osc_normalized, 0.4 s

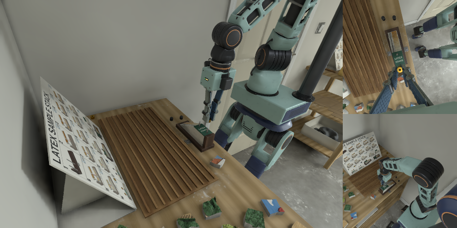R 379 43 147, 0 0 -100, -100 1 0, 16. Base. Camera 832 460 533, -47 -69 -55, -85 52 7

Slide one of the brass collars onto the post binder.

[-0.003, 0.015, -0.052, 0.000, 0.000, 0.000, 0.87, 0.000, 0.000, 0.000]
